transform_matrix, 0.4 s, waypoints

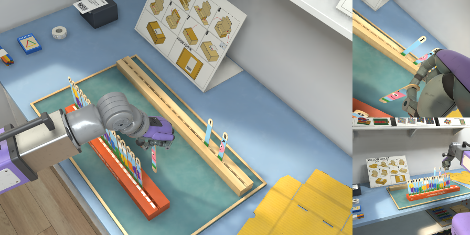R 701 24 181, -5 -4 -100, 99 15 -5, 0, tips 18 41 103, 20 52 102, 7 32 71, -8 28 65, -17 31 57. Base. Camera 464 -601 1101, 27 58 -77, 92 -38 4
matrix: -0.154 0.987 -0.046 0.701 0.987 0.153 -0.042 0.024 -0.035 -0.052 -0.998 0.181; gripper: 0.000; thumb: 0.018 0.041 0.103; index: 0.020 0.052 0.102; middle: 0.007 0.032 0.071; ring: -0.008 0.028 0.065; little: -0.017 0.031 0.057
base: 0.000 0.000 0.000

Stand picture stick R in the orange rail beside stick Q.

matrix: -0.153 0.987 -0.050 0.662 0.987 0.151 -0.047 -0.013 -0.039 -0.057 -0.998 0.171; thumb: 0.020 0.056 0.093; index: 0.023 0.038 0.091; ring: -0.008 0.028 0.064
